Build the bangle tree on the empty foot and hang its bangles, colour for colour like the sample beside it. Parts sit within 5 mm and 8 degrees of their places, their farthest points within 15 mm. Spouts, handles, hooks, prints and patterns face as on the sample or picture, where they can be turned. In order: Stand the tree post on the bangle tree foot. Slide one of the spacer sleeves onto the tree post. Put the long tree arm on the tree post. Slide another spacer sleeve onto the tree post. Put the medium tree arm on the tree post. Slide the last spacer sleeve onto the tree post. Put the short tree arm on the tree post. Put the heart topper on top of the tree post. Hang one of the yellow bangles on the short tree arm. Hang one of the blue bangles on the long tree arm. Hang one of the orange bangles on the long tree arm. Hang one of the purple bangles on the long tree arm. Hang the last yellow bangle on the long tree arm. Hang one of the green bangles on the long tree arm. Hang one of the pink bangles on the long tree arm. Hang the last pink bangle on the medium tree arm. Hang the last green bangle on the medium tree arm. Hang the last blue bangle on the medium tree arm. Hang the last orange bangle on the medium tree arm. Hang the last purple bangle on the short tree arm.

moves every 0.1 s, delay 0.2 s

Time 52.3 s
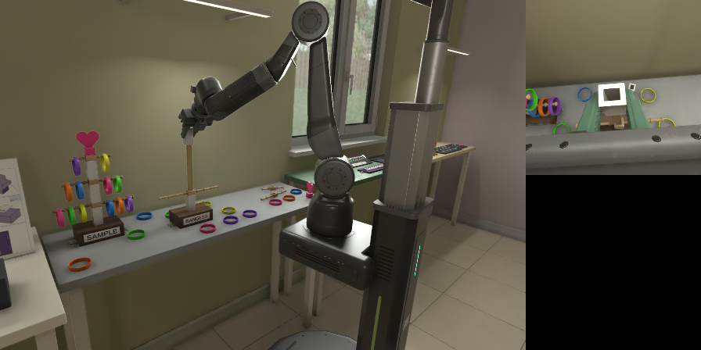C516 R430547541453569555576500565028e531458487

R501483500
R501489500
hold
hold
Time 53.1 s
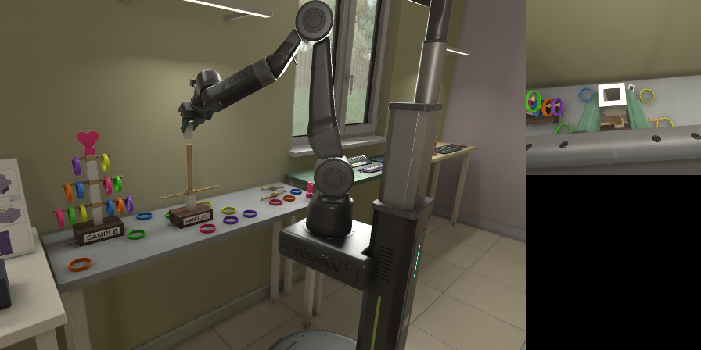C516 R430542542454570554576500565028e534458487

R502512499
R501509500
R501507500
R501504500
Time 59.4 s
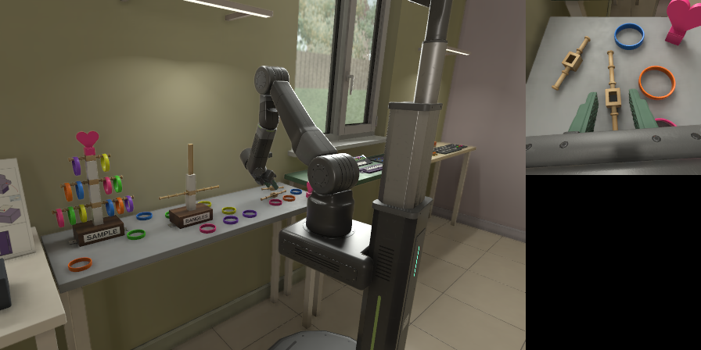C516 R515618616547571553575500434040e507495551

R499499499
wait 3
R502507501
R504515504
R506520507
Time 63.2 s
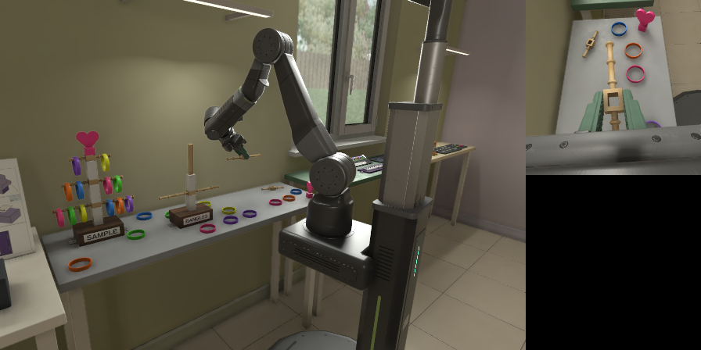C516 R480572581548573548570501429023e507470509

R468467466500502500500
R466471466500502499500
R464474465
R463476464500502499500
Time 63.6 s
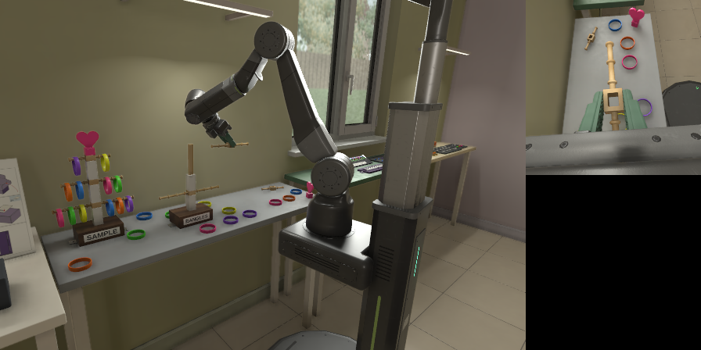C516 R467557567549573547569501427023e507468501

R463477464501502499500
R462479464501502499500
R464483466501502499500
R469488470501501499500
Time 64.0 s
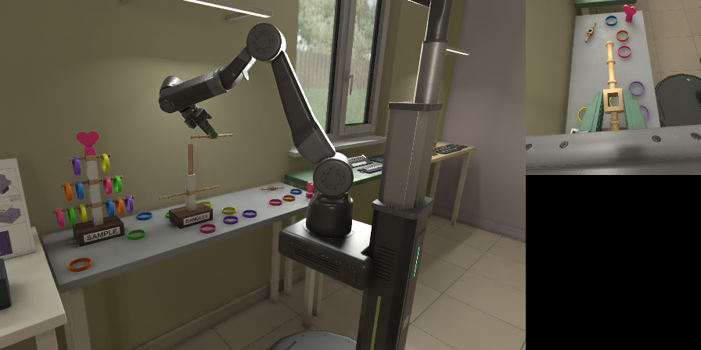C516 R451547551552572546567500425023e500471494

R477495478501501499500
R488503488
R496506496
R500503499
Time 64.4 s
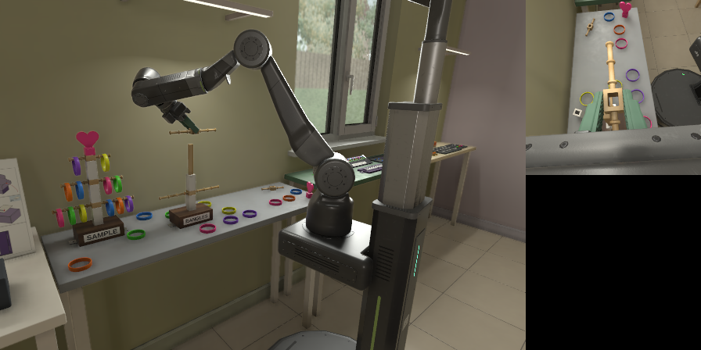C516 R437542538554571546565500424023e491476489

hold
hold
hold
hold
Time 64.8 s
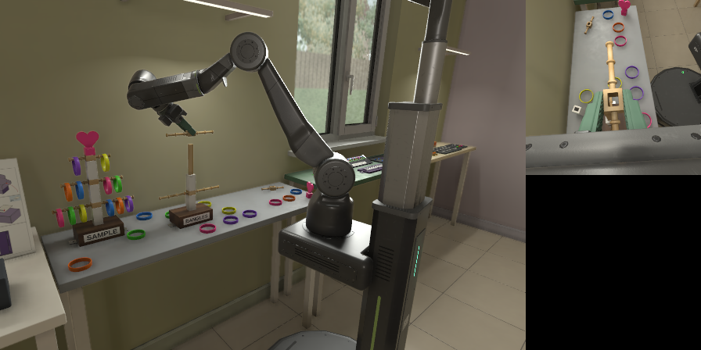C516 R435544537554570546565500424023e490478489

hold
R503500501
R504500501
R503499501
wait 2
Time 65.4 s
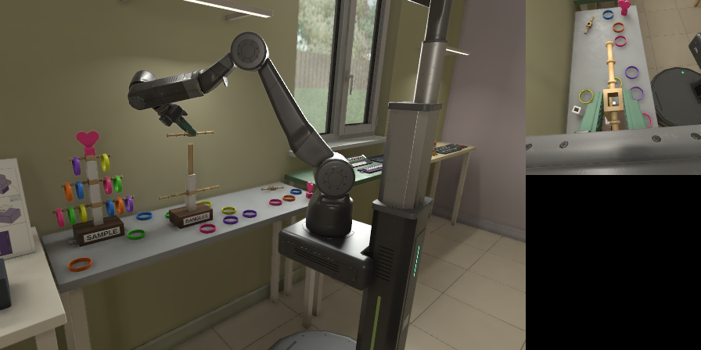C516 R436544537554570546565500424023e490477489

R500505503
R498511507
R496516509
R497516509
R499513505500500500500
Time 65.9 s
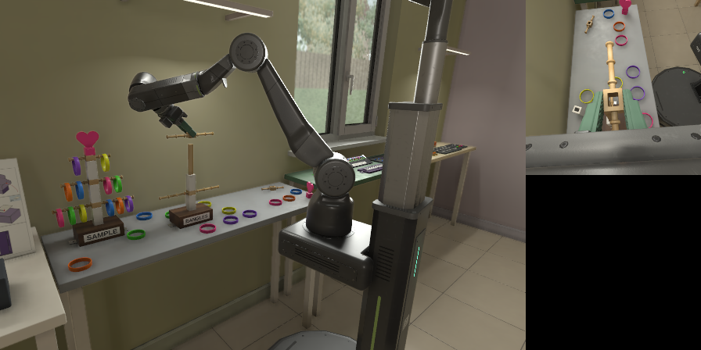C516 R435546539554570546565500424023e488478490

R501509502
R501507500
R502506500
hold
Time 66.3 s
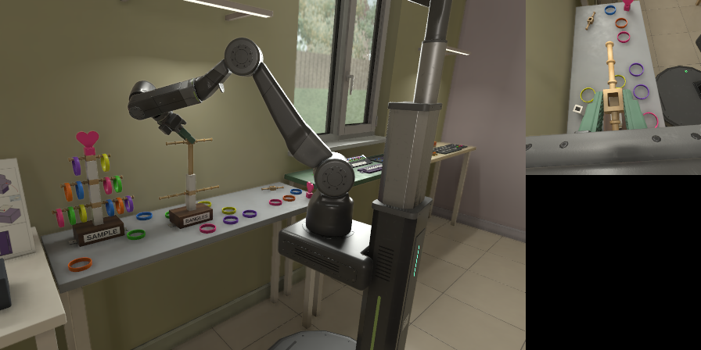C516 R434552541554570546565500424023e485481491

hold
R501499500
hold
R501501500
R501508500
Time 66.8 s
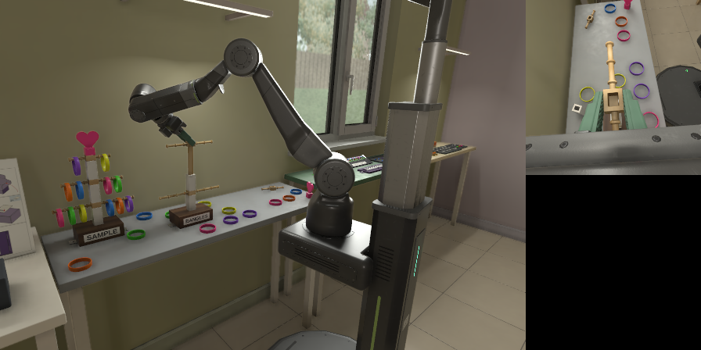C516 R434554541554570546565500424023e485481491

R501518500
R500530500
R500538501
R500538501
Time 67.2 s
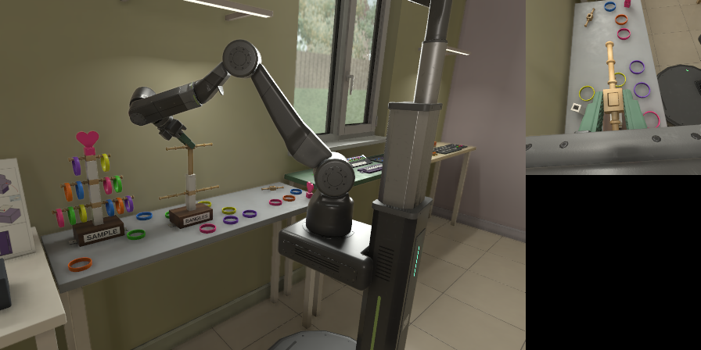C516 R434558541554570546565500424023e484482491

R500534500
R500527500
R500521500
R500515500
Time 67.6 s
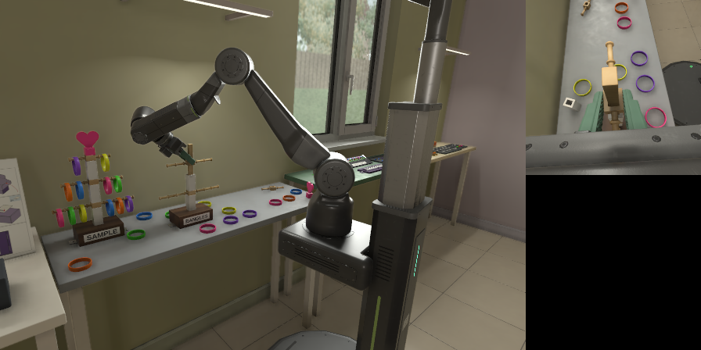C516 R433574541554570546565500424023e478488492

R501510500
R501504500
hold
hold
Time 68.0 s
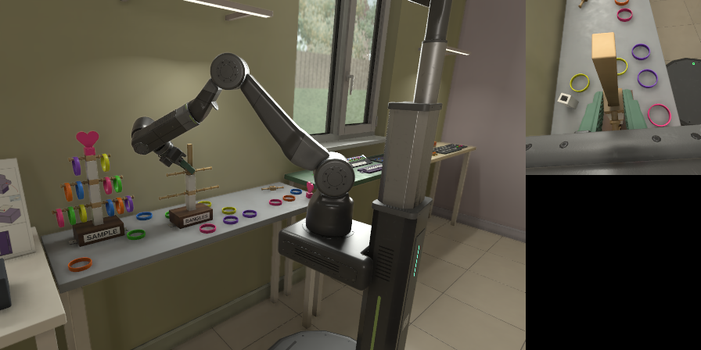C516 R433581541554570546565500424023e475491492

R501500500500500500520
hold
hold
hold
R502499500
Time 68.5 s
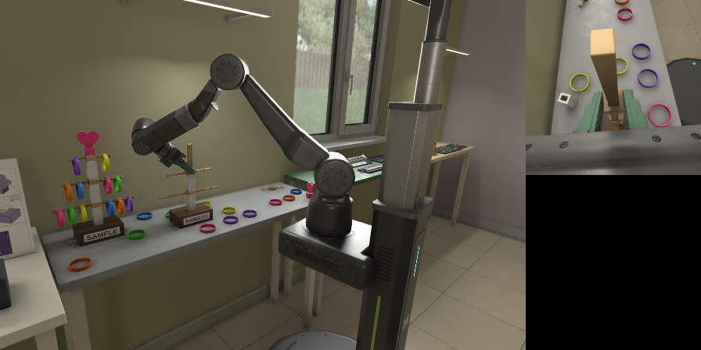C516 R433581541554570546565500424036e475491492

hold
R499496498
R494490494
R488484491499498500500
R481481490497492500500
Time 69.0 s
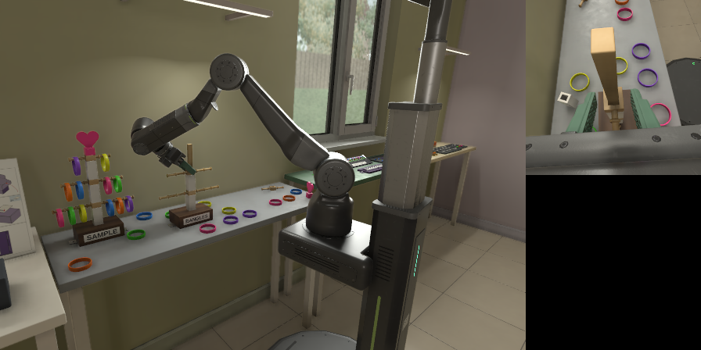C516 R432580541554570546565500424043e475491492

R479484493495487499500
R481489498495484498500
R484493503495482498500
R486495506494482499500
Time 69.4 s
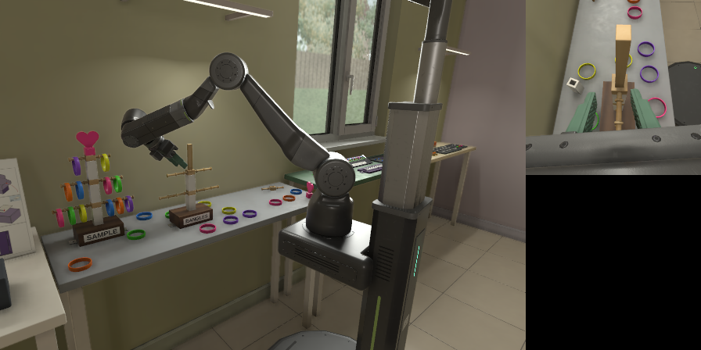C516 R424574537549572549574495433043e475491489

R488495509494482499500
R491495511494482499500
R493496512495481498500
R494496513495481498500
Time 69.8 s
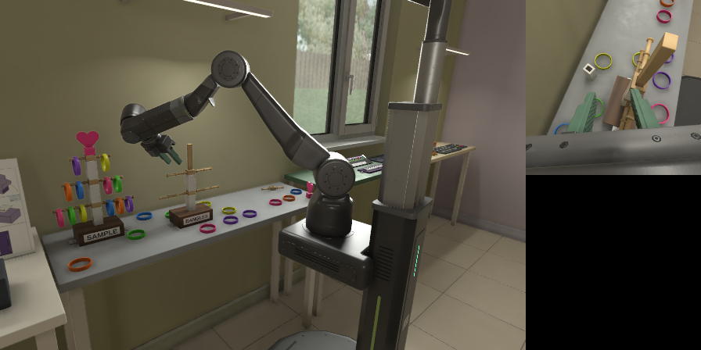C516 R417572540537575555589489456043e476489489

R495496513494482499500
R497496513494482499500
R498497513495482498500
R498497513495482498500
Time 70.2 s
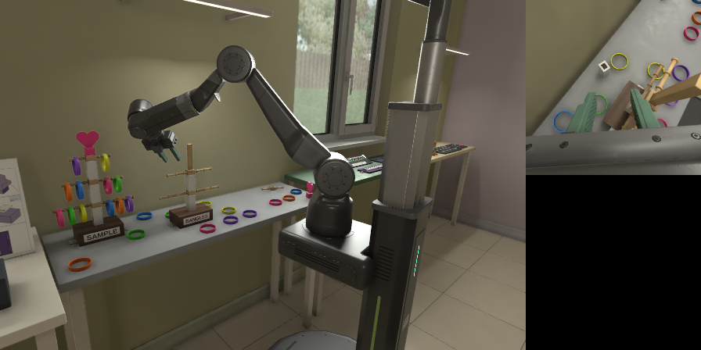C516 R414571545524579556597483483043e480486491

R498498514494482499500
R500498513494482499500
R501499513495482499500
R502500512495481499500
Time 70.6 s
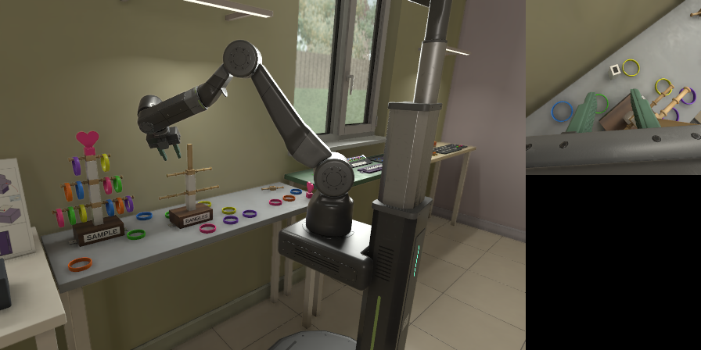C516 R413570551511583554597480511043e485482493

R504501511495481499500
R506503511495482499500
R506504510495482499500
R507506509495482499500
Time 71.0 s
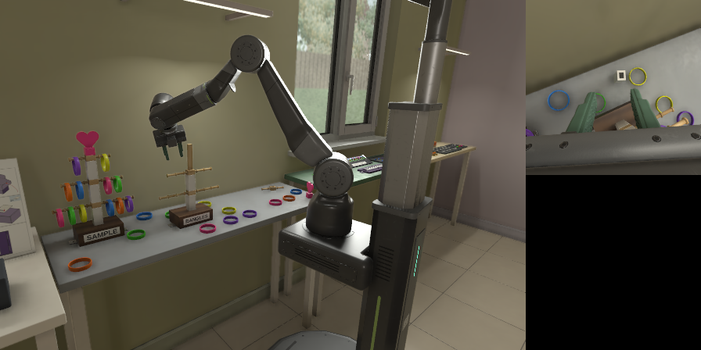C516 R413571556498587549590480539043e490478497

R508506509496481499500
R508507509496481500500
R507509509496481500500
R506511510496481499500
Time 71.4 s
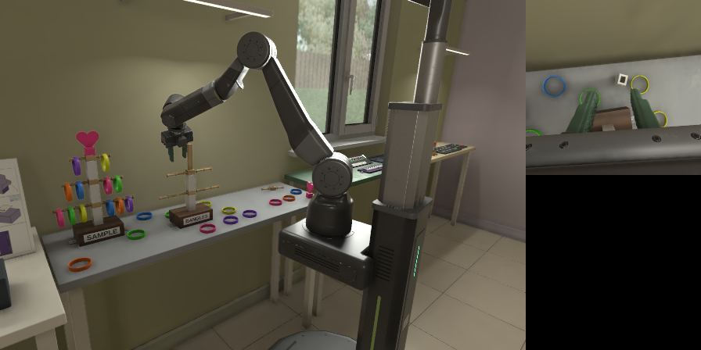C516 R416574560487590541576482563043e494475500

R506513510496482499500
R505515510496482500500
R504516510496481500500
R503518509497481500500
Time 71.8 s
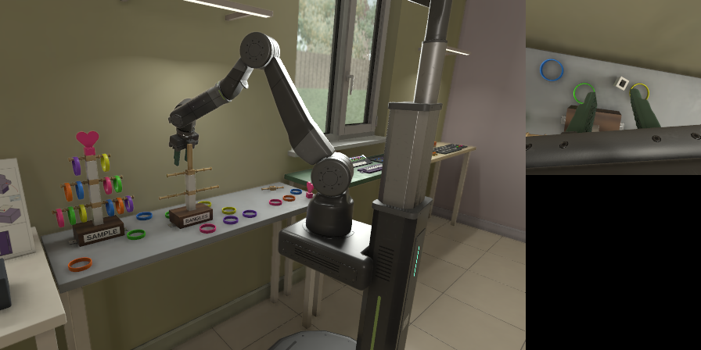C516 R418579564478593531556486582043e497475504

R503519508497481499500
R503519507497481499500
R504520507497481500500
R504520507497481501500
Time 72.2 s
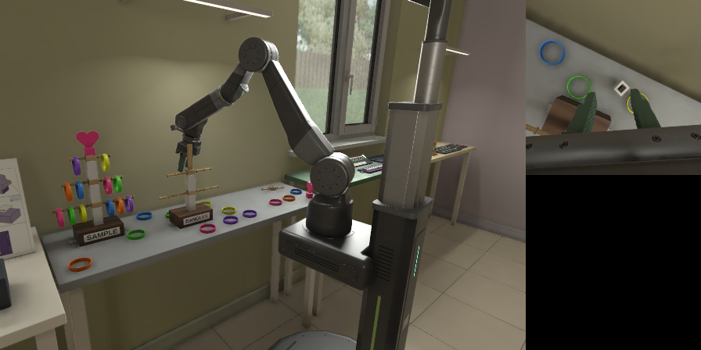C516 R419587568472594519531490595043e496477510

R505520507497480500500
R505520506497480500500
R505520505497481500500
R505520506497481501500
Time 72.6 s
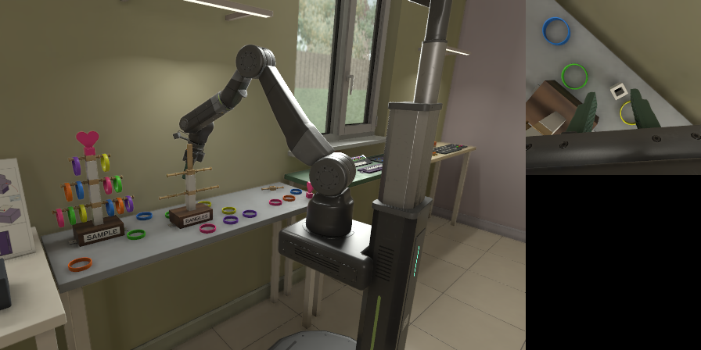C516 R420596571468595506502495600043e493482518

R505519505498482501500
R504516505498485501500
R504512503498488500500
R503508502499492500500
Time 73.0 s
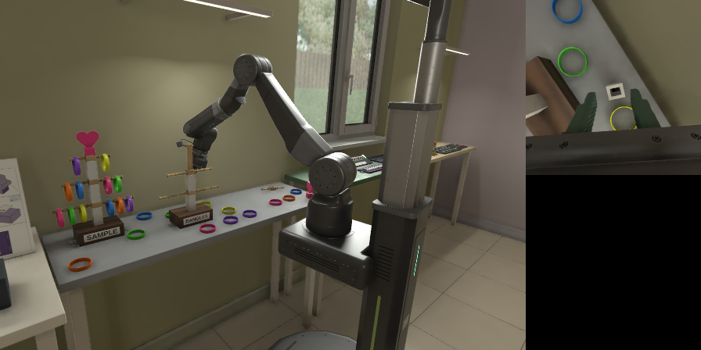C516 R422605574467594493476499597043e491488526

R502504500500496500500
R501501500500498500500
hold
R501499500
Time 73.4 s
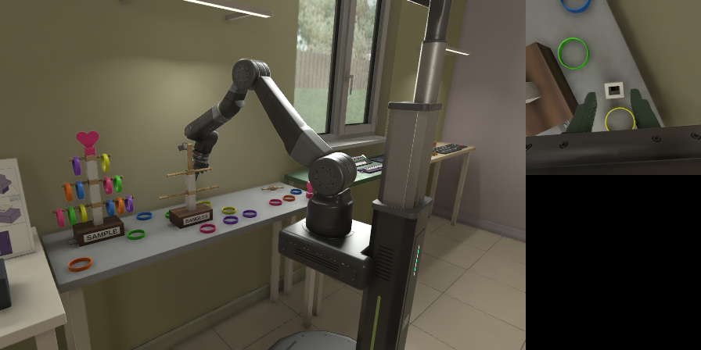C516 R423608575468594489466500594043e489491529

hold
hold
hold
R500499498
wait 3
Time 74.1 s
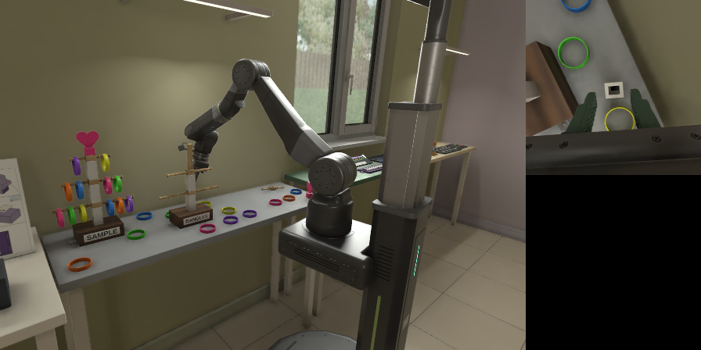C516 R423608575468594488466500594043e489491529

R500505500
R499511500
R497518499
R496521499500500501500
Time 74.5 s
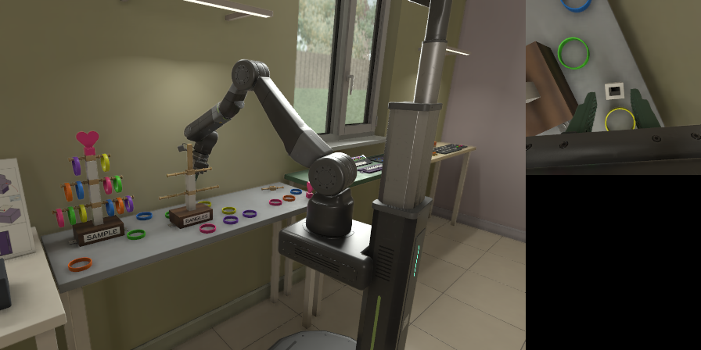C516 R422610575468594488466500594043e489492530

R497520499
R498516499
R498511499
R499507499
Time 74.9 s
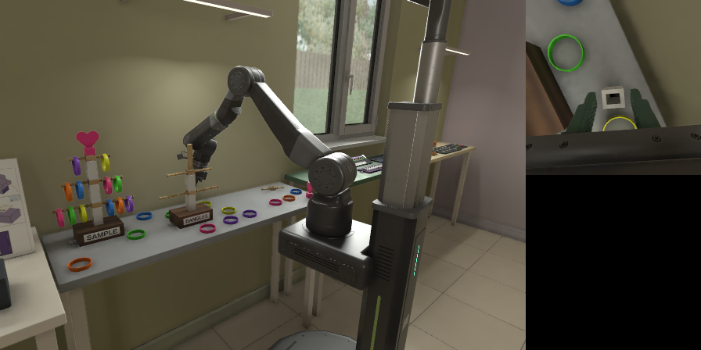C516 R421618574468594488466500594043e485497532

R500503499
hold
hold
hold
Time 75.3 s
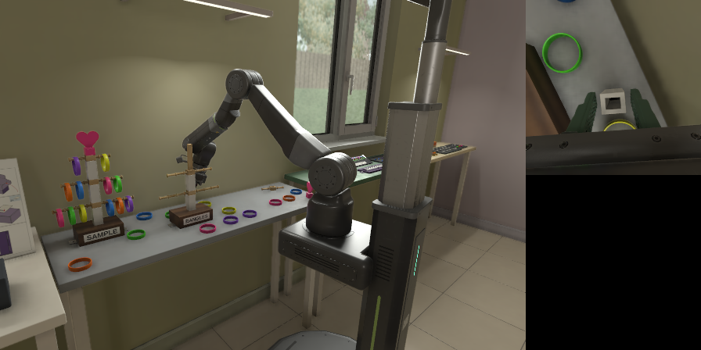C516 R420621574468594488466500594043e484499532

R501499500500500500460
R501499500500500500460
R501499500500500500460
hold
R500499499500500500465
hold
R501494499
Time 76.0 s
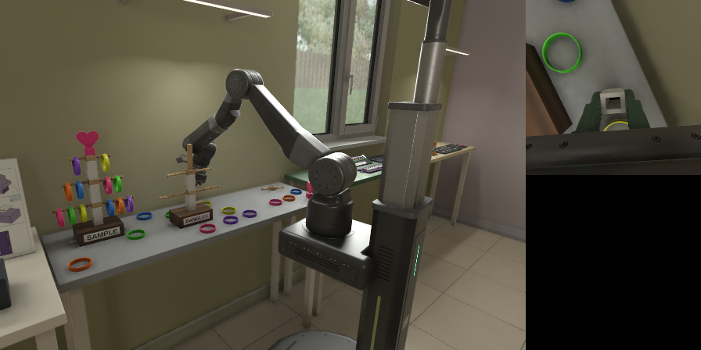C516 R420621574468594488466500594028e484499532

R501486500500501500500
R501473498500504500500
R501459495500509500500
R502451491500514500500
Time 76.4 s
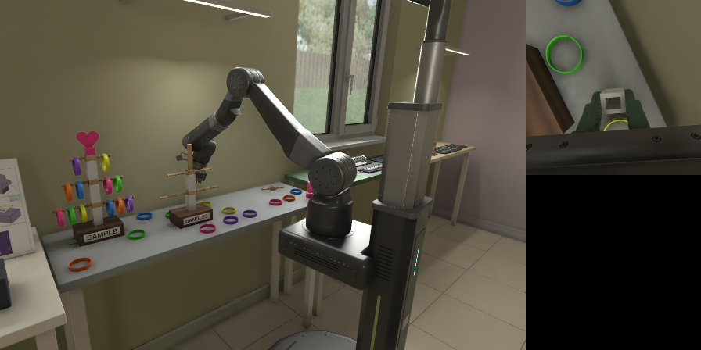C516 R420617574468594488467500594028e484498532

R503450490500517500500
R503451489500518500500
R502451489499519500500
R503451488499519500500
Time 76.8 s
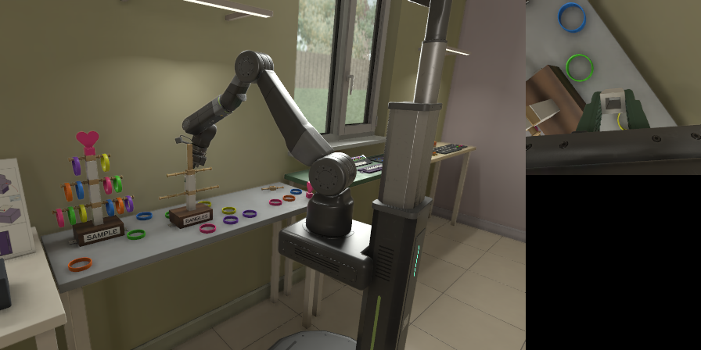C516 R421597571466594496488500599028e492485523

R503452488500519500500
R504453487500519500500
R504454485500519500500
R505454484500519500500
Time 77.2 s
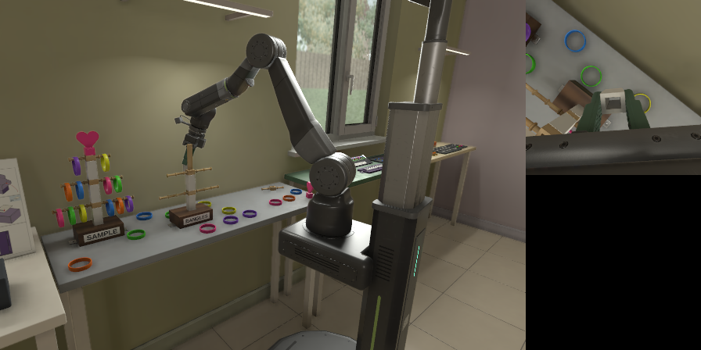C516 R422577566466594505516500599028e502474513

R505455482500519500500
R505456481500519500500
R506458479500519500500
R508460477500519500500
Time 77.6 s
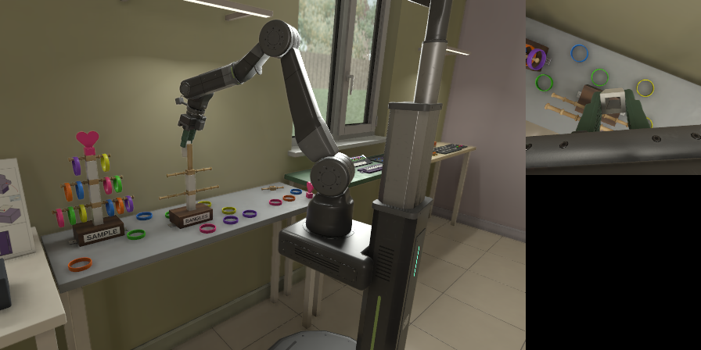C516 R424558559469594514543500590028e511467503

R510463475500519500500
R511470473500518500500
R512480474500516500500
R510492479500512500500
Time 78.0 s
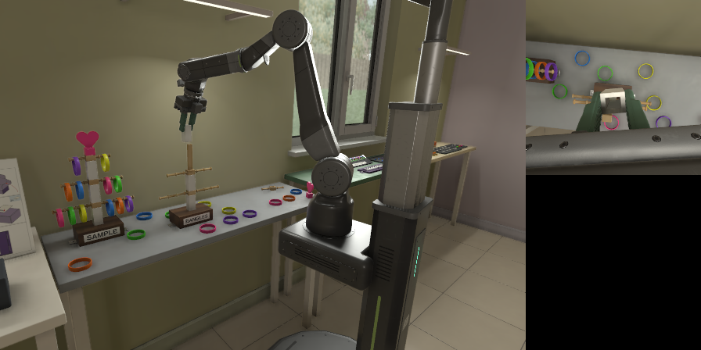C516 R427541549474594523566500575028e520462495

R506502488499506500500
R503506494499502500500
hold
hold
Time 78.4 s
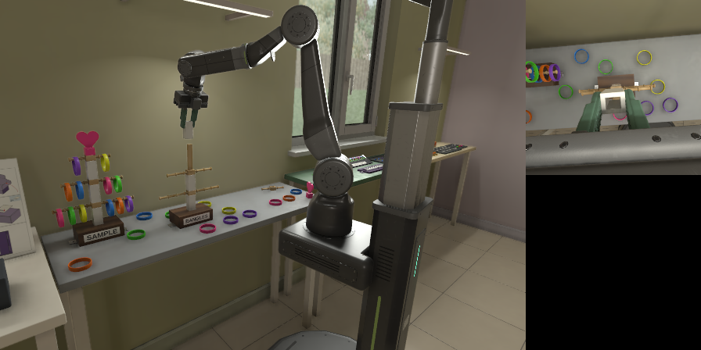C516 R430539541478594526576500565028e525460490

hold
R503505500
R504510500501500500500
R503511500
R502509500
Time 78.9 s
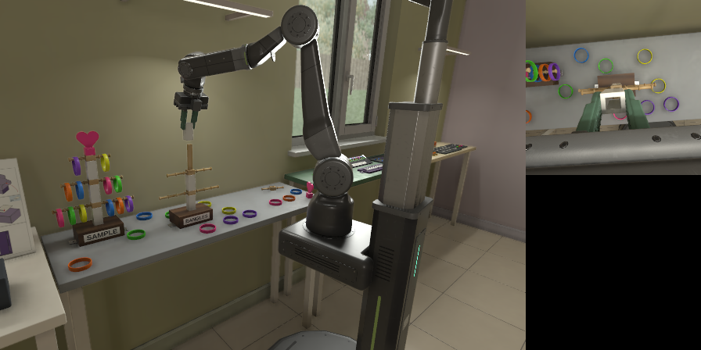C516 R431540541478594526576500565028e525460490

R501507500
R501506500
hold
R501501500
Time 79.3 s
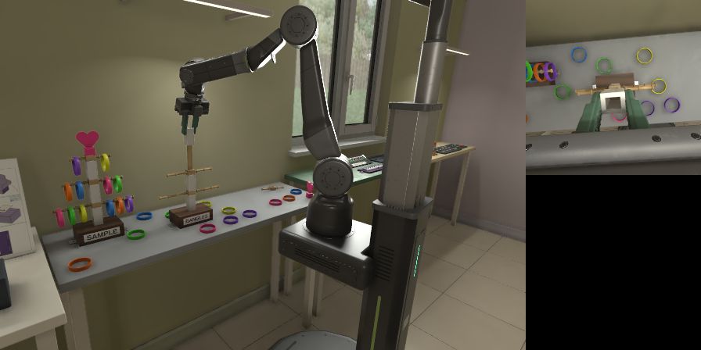C516 R431545541478594527576500565028e524460490

hold
hold
R501507500
R501515500
R500525500
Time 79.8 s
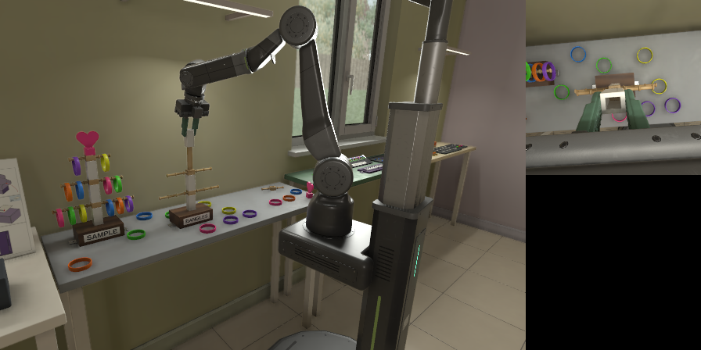C516 R431546541478594527576500565028e524460490

R500532500
R500532500
R500528500
R500523500
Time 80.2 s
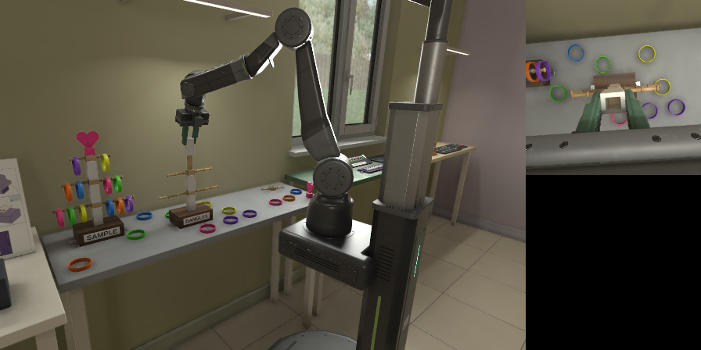C516 R431556541478594527576500565028e520462491

R500518500
R501512500
R501507500
R501504500
